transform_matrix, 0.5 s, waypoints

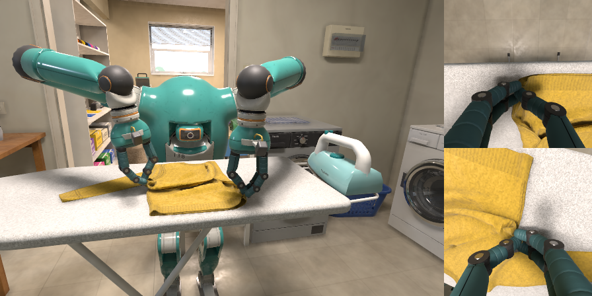R 509 -156 918, 0 17 -98, 35 -92 -16, 0, tips 0 -3 144, 12 2 146, -12 5 147. L 619 79 920, 0 -3 -100, -7 -100 3, 0, tips 0 3 145, 12 -3 147, -12 -4 147. Camera 1114 -94 1165, -94 22 -28, 22 98 2
right matrix: 0.937 0.349 0.003 0.509 0.344 -0.923 0.175 -0.156 0.064 -0.163 -0.985 0.918; gripper: 0.000; thumb: 0.000 -0.003 0.144; index: 0.012 0.002 0.146; middle: -0.012 0.005 0.147
left matrix: 0.998 -0.068 -0.002 0.619 -0.068 -0.997 -0.027 0.079 0.000 0.027 -1.000 0.920; gripper: 0.000; thumb: 0.000 0.003 0.145; index: 0.012 -0.003 0.147; middle: -0.012 -0.004 0.147

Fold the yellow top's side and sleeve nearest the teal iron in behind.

right matrix: 0.937 0.349 0.002 0.504 0.344 -0.923 0.175 -0.159 0.063 -0.163 -0.985 0.919; gripper: 0.001; thumb: 0.000 0.020 0.129; index: 0.012 -0.017 0.134; middle: -0.012 -0.018 0.134
left matrix: 0.998 -0.069 0.004 0.622 -0.069 -0.997 0.019 0.063 0.003 -0.019 -1.000 0.936; thumb: 0.000 -0.024 0.127; index: 0.012 0.018 0.134; middle: -0.012 0.017 0.135
